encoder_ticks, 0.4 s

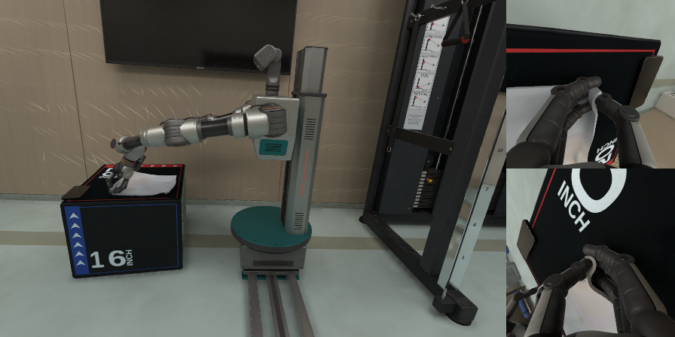R joints 70 19 -89 24 -62 47 -75, 824 -206 434, 40 41 -82, -33 -77 -54, 0, tips 0 -6 145, 23 -1 144, 0 12 149, -23 -1 144. L joints 81 -1 -109 32 -101 53 51, 788 46 431, 46 6 -88, 88 12 47, 0, tips 0 8 145, 23 6 144, 0 -10 148, -23 -1 144. Torso joints 307. Base. Camera 203 1261 944, -7 -95 -29, -100 5 6
2849,2265,1036,2319,1338,2585,1200,0,0,-6,145,23,-1,144,0,12,149,-23,-1,144,2966,2035,813,2409,895,2646,2628,0,0,8,145,23,6,144,0,-10,148,-23,-1,144,307,0,0,2048

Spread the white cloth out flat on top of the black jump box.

2855,2256,1040,2294,1344,2598,1186,37,0,-33,145,23,30,147,0,29,147,-23,34,147,2964,2027,821,2381,902,2647,2605,38,0,33,145,23,-30,147,0,-29,147,-23,-33,147,307,0,0,2048
